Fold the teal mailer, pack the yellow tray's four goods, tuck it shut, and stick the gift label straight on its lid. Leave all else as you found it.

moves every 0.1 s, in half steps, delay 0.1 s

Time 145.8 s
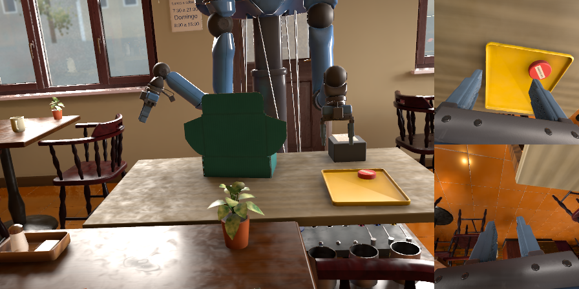C515 R408580671455588487529500404034e497575697 L596594571499597476600500496078e604568658

L560512471507456501500
L570518466507470501500
L569522467507484501500
L556524473
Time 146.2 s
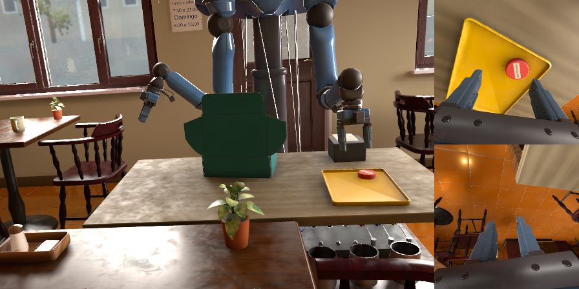C515 R407580671455588487529500404034e497575697 L610598564503598482598501521078e608565651

L531514485502500499500
L509504496
hold
hold
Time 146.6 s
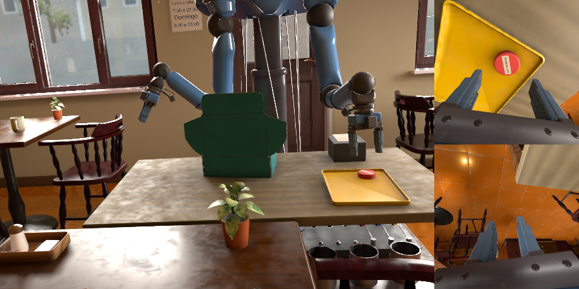C515 R407580671455588487529500404034e497575697 L614600562503598483598500521078e610564649

hold
hold
L500510500503492501500
L499520498505484502500
L500530496508476503500
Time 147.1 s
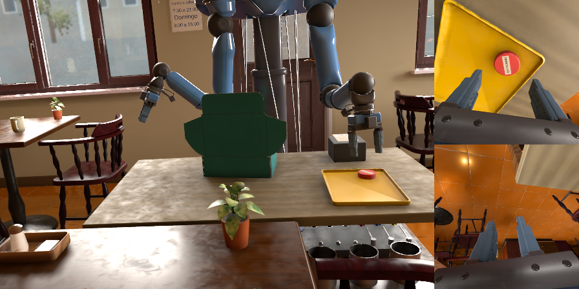C515 R408580671455588487529500404034e497575697 L614602562503599485597500525078e610563648

L500540496510470502500
L500552496508474503500
L502558495505482502500
L502552499503490501500
